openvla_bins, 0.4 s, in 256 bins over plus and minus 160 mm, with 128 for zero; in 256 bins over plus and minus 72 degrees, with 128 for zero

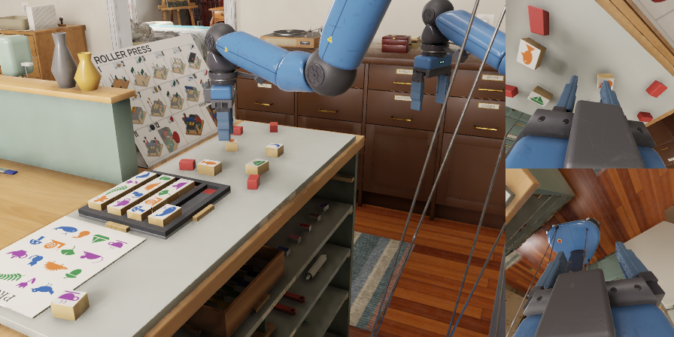R 464 -175 1348, 3 93 37, 81 -24 54, 94. L -66 -89 1261, 3 93 36, 8 -36 93, 45. Base. Camera 456, -3 -93 -37

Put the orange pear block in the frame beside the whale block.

128 128 128 128 128 128 255 135 121 153 128 112 122 122 128 128 128
